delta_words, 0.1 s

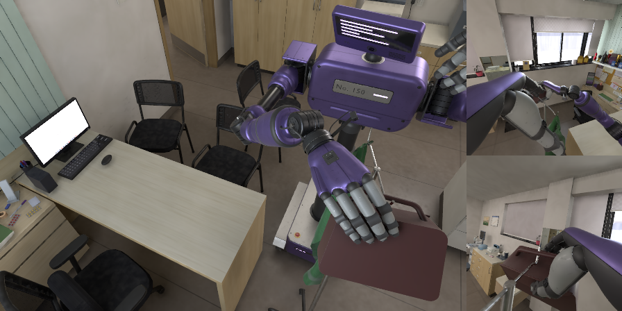R 359 713 432, 51 67 -54, -9 -58 -81, 94, tips 26 22 218, 37 144 219, 7 142 219, -22 139 213, -48 151 191. L 575 458 777, -58 80 15, 44 15 88, 168, tips 26 19 216, 37 -182 218, 7 -183 219, -22 -184 213, -49 -181 180. Camera 1593, -3 72 69, 100 3 0

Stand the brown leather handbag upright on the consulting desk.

R up 13 near 8 tipnear 9 close 15t502531496i499483498m500491498r500497499 L right 1 away 1 tipaway 0i500500500
